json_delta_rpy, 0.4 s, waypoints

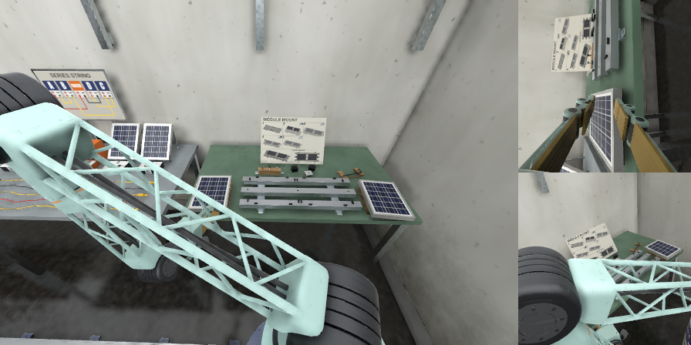R 610 -41 902, 52 -79 -33, -15 29 -94, 42. Base. Camera 45 157 1605, 59 -49 -64, -64 -77 0

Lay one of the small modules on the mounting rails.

{"arm": {"position": {"x": 8.8, "y": 6.5, "z": -38.1}, "rotation": {"roll": -5.4, "pitch": 3.9, "yaw": 2.6}}, "base": {"forward": -0.1, "left": -0.1, "turn_left": 0.0}}
